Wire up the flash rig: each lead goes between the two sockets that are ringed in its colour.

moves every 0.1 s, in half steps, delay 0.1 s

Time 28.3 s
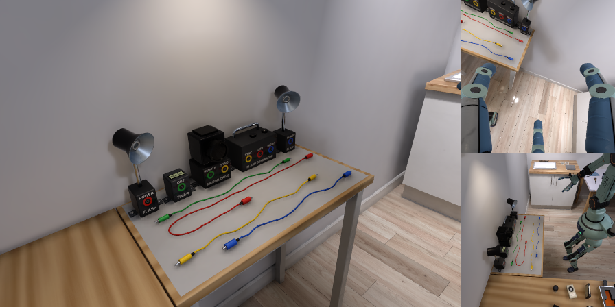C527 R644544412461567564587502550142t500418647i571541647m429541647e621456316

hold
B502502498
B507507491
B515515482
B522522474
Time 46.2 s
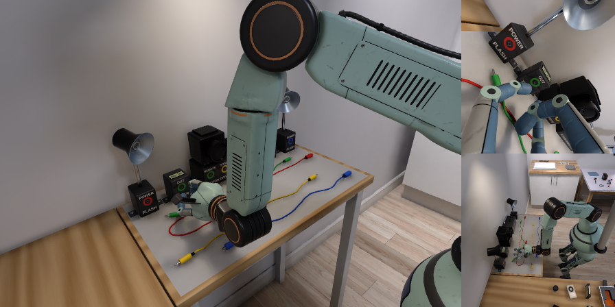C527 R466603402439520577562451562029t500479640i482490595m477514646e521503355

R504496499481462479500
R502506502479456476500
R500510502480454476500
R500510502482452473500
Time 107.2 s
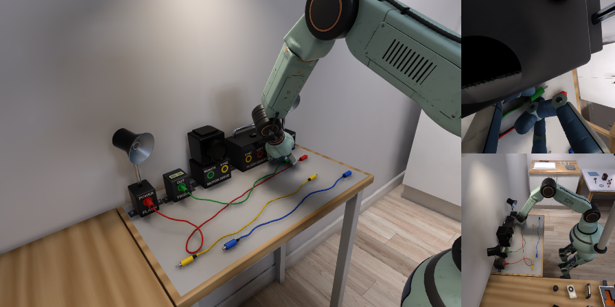C527 R543620468535578552594468485020t500486641i482489595m486512644e551503391

Rm476494505
Rm474495504
Rm508487498
Rm510487497
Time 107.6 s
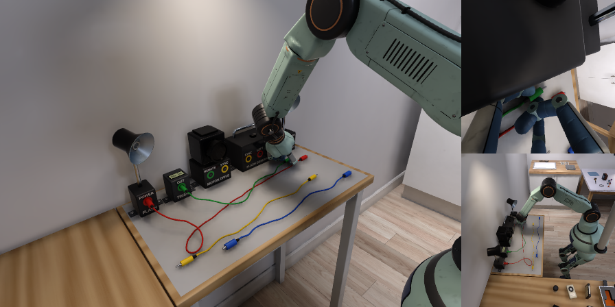C527 R543619468535578552594468485020t500486641i482489595m484511645e551502391

hold
Rt500503497m504490498
Rt500503496m504490497
Rm505490497
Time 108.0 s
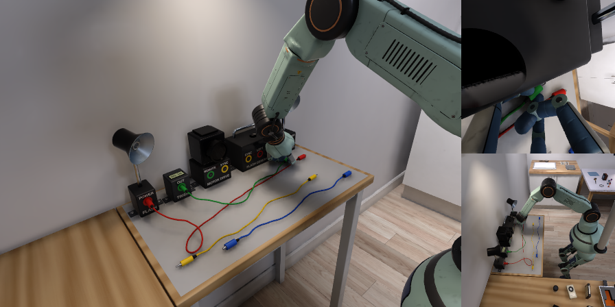C527 R543620468535578552594468485015t500484641i482489595m492506644e551503391

Rt500505496m505489497
Rt500507495m505489497
Rt500510494m506489497
Rt500512493m506489496
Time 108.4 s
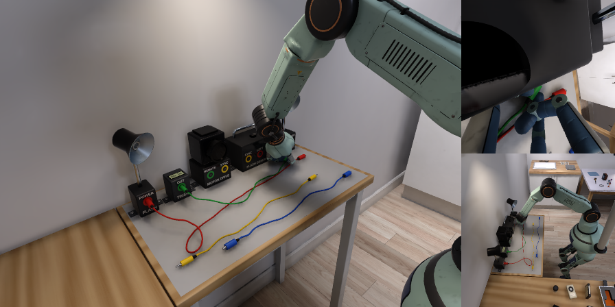C527 R543620468534578552594468485013t500484639i482489595m494505645e551503391

hold
hold
R500502500
hold
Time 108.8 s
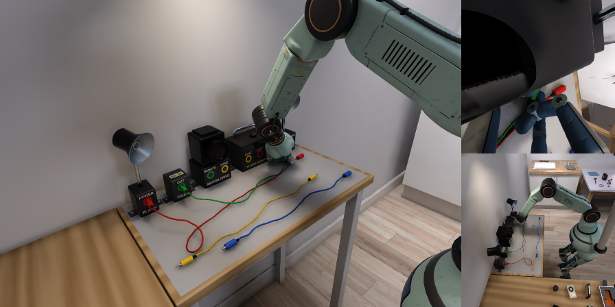C527 R543620468534578552594469485012t500485638i482489595m496506646e551503391

Rt500488501m491505500
Rt500483502m490502500
Rt500486500m488500500
Rt500489498m488499499
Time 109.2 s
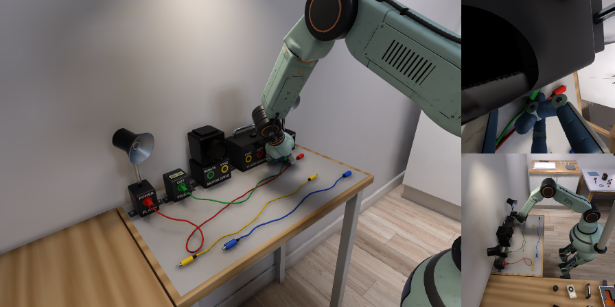C527 R543620468534578552594469485021t500477638i482489595m491508644e551503391

Rt500496497m488499499
Rt500505496m487501499
Rt500511497m484504503
Rm489509506
